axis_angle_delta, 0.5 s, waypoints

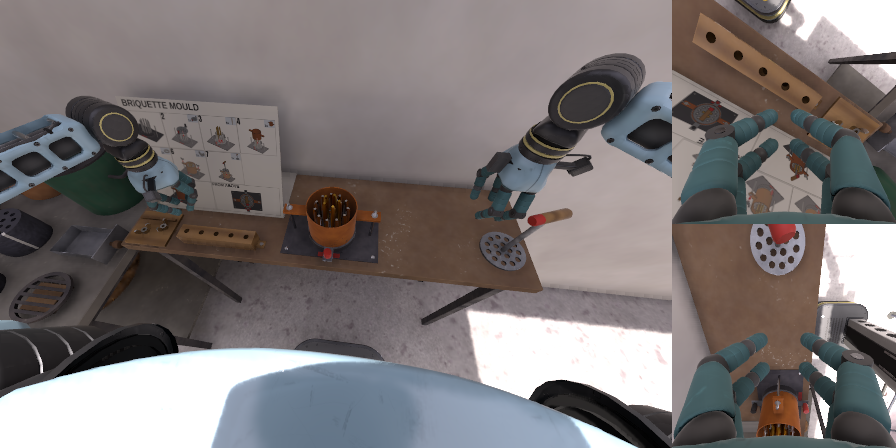R 434 -264 1006, 1 0 -100, -100 0 -1, 33, tips 19 -25 131, 19 25 131, -19 25 131, -19 -25 131. L 416 429 927, 0 -1 -100, -54 84 -1, 12, tips 19 14 130, 19 -14 130, -19 -14 130, -19 14 130. Base. Head 7 57. Camera 122 9 1369, 53 6 -84, 12 -99 0

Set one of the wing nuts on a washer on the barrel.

right position: 0.0 0.0 0.0; rotation: 0.99 0.12 0.02 0.1; gripper: 3.4; thumb: 0.0 0.0 0.0; index: 0.0 0.0 0.0; middle: 0.0 0.0 0.1; ring: 0.0 -0.1 0.1
left position: -1.1 10.3 -4.0; rotation: 0.01 0.00 -1.00 39.2; gripper: 1.5; thumb: 0.0 0.2 0.1; index: 0.0 -0.2 0.1; middle: 0.0 -0.2 0.1; ring: 0.0 0.2 0.1
base: 0.0 0.0 0.0
